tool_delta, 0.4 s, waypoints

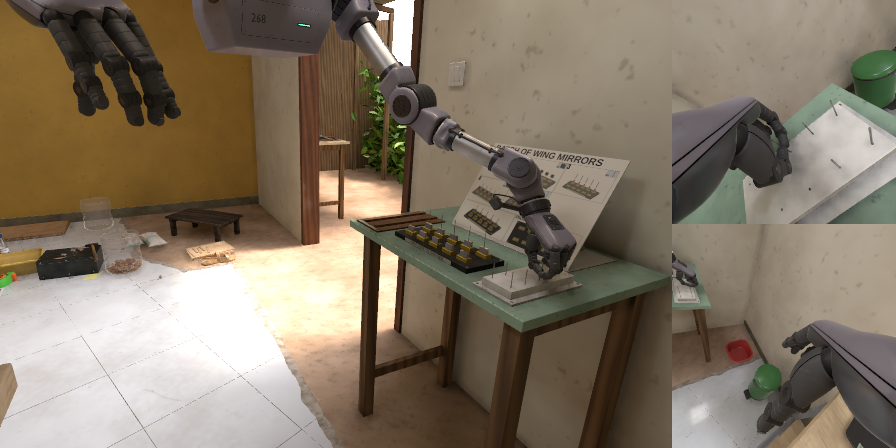R -218 9 419, 7 98 17, 89 1 -46, 96, tips 15 -12 123, 26 105 124, 5 106 125, -16 106 122, -40 102 103. L 450 364 782, 0 100 0, -33 0 94, 0, tips 15 -41 108, 21 -52 109, 5 -44 65, -12 -41 57, -27 -39 53. Base. Camera 384, 0 30 95, 100 -1 0

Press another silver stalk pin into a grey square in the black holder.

R500500500t500500500 L500501478500500500500t502493496i499508495m500499497r500499498l500499498 B500500500
